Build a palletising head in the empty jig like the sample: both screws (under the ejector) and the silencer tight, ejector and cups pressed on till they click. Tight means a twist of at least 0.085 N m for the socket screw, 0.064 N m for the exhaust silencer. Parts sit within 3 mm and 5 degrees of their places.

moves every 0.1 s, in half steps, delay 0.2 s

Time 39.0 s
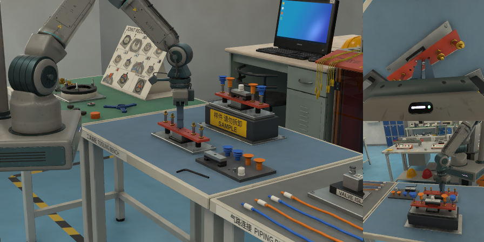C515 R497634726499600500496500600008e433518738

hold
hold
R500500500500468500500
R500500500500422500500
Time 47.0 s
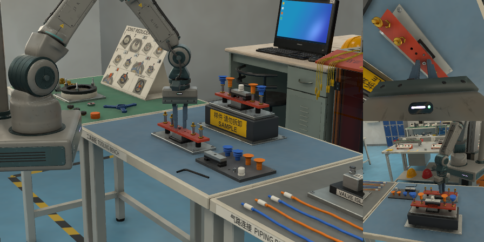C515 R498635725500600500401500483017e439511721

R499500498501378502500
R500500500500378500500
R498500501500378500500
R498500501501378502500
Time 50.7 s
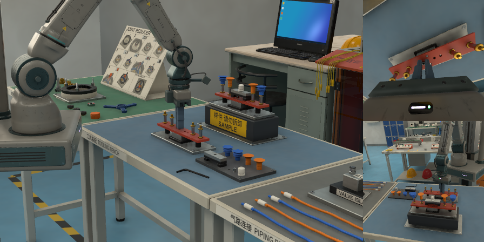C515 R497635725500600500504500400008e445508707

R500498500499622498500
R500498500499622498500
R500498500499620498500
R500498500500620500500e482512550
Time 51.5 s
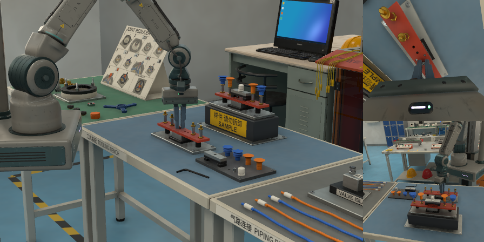C515 R497635726499600500400499507008e438512724

R502498501499622498500
R502498501499620496500
R502498499499620496500
R502498499501606498500
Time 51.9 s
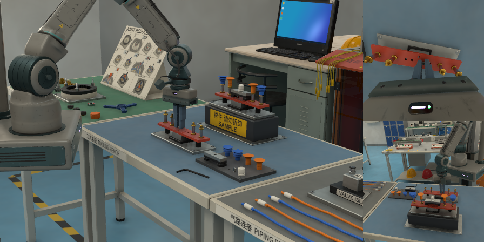C515 R497635726499600500438500579008e435515733

R502498499501582498500
R502498499499548498500
R500498500499520498500
R500498500500504500500
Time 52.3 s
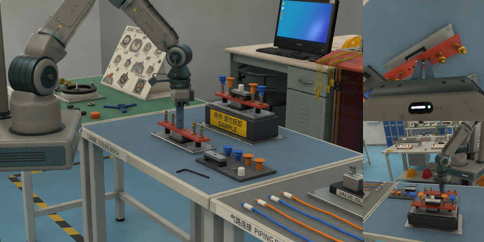C515 R497635726500600500492500600008e432519739

hold
hold
R500500500500500500510
hold
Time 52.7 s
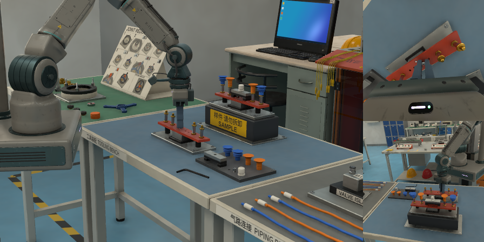C515 R497635726500600500494500600008e432519739

hold
hold
R499500498500490500500
R499500498500448500500
R499500498501406502500
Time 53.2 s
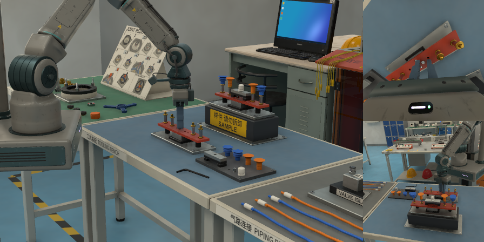C515 R497635726500600500493500600018e432519739

R500500500501382502500
R500500500501378502500
R500500500500378500500
R500500500500378500500
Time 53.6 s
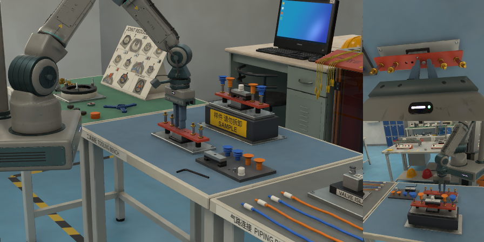C515 R497635726500600500429500570018e436514731

R499500498500378500500
R500500500501378502500
R499500498501380502500
R500500500499378502500
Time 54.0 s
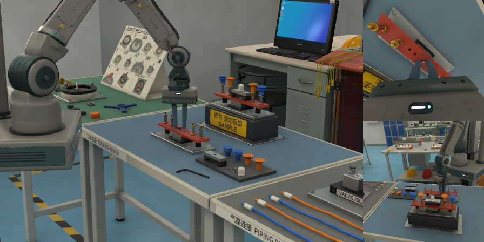C515 R497635726500600500400500493018e439511722

R500500500500378500500
R500500500500378500500
R499500498501380502500
R498502501501378502500
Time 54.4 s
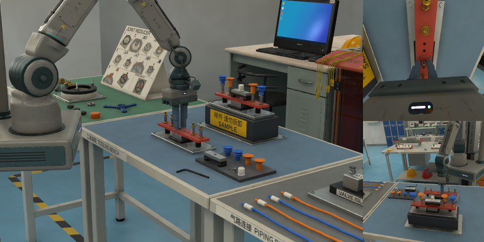C515 R497635726501600500439501421018e442509714

R500502500501378502500
R500500500500378500500
R500498500500380500500
R498500501501378502500
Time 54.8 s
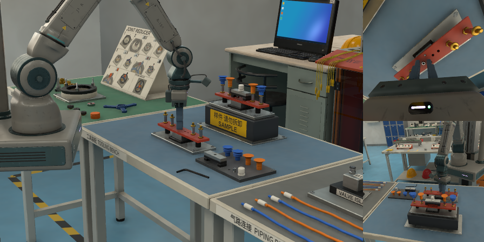C515 R497635725500600500518500402018e446508706

R500500500501378502500
R500500500501378502500
R500500500500380500500e513504469
R500502500500378500500
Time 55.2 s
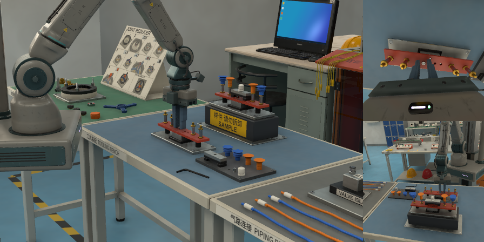C515 R498635725500600500585500448018e449508698

R498502501502378499500
R500500500502384501500
R499500498501408502500
R500500500500434500500
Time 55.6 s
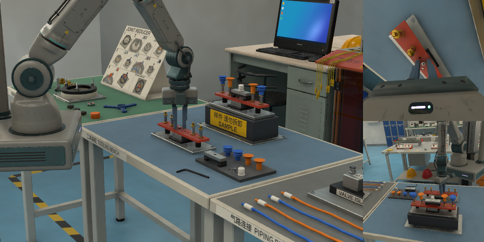C515 R498635725500600500598500518018e451509693

R500500500500466500500
hold
R500500500
hold
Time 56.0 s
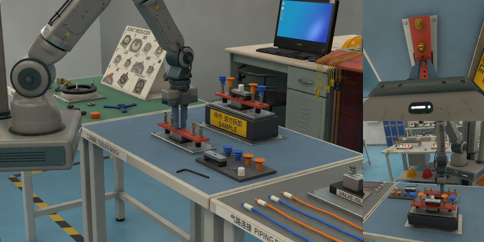C515 R498635725500600500583500555018e453510688

R498500501500500500482
R500500500
hold
hold
